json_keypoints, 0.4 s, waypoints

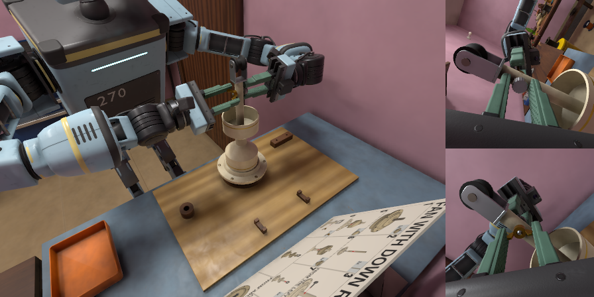R 492 115 306, 24 97 2, 79 -19 -58, 32. L 503 162 307, -28 -96 1, -23 6 -97, 26. Base. Camera 854 -230 575, -58 48 -66, 69 72 -7
{"right": {"points": [462.8, -1.6, 304.1, 471.4, 119.7, 321.5, 513.0, 109.8, 291.1]}, "left": {"points": [537.1, 277.2, 305.9, 497.6, 163.5, 285.0, 508.2, 160.8, 329.3]}, "base": [0.0, 0.0, 0.000]}

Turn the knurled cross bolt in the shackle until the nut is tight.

{"right": {"points": [463.6, -1.8, 303.7, 482.0, 117.1, 306.7, 501.6, 112.4, 304.7]}, "left": {"points": [533.1, 277.4, 301.6, 482.1, 166.4, 297.9, 522.5, 156.6, 316.9]}, "base": [0.0, -0.1, 0.000]}
